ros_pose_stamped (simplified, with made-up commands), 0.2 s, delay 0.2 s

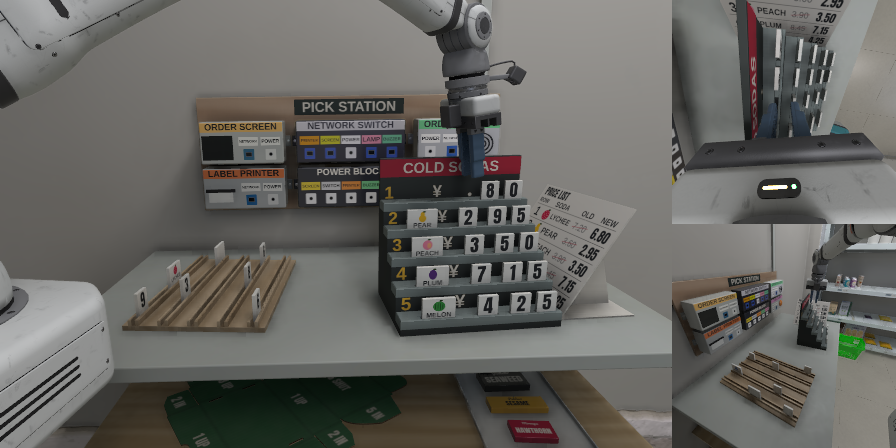R 571 -522 239, 5 -12 -99, -92 -40 0, 19. Camera -226 -404 337, 96 15 -24, 15 -99 -1
pose: {position: {x: 0.5711, y: -0.5221, z: 0.2389}, orientation: {x: 0.835, y: -0.546, z: 0.057, w: 0.037}}
gripper: {position: 0.0192}

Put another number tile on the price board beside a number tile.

pose: {position: {x: 0.5199, y: -0.4404, z: 0.2150}, orientation: {x: 0.905, y: -0.421, z: 0.049, w: 0.022}}
